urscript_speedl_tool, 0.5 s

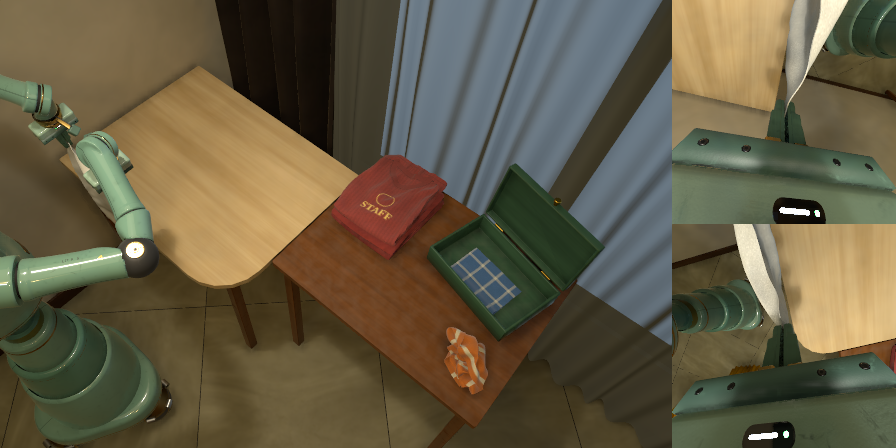R -577 1194 876, -14 97 21, 67 -7 74, 2. L -755 1195 1031, -9 98 16, -67 7 -74, 2. Base. Camera 1615, 1 84 54, 100 -2 0

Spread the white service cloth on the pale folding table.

speedl(in_tool([-0.002, -0.001, 0.003, 0.00, 0.00, 0.00]), a=5) # right
rq_move(255) # right
speedl(in_tool([-0.001, 0.000, 0.003, 0.00, 0.00, 0.00]), a=5) # left
rq_move(253) # left
set_base([0.000, 0.000, 0.000])
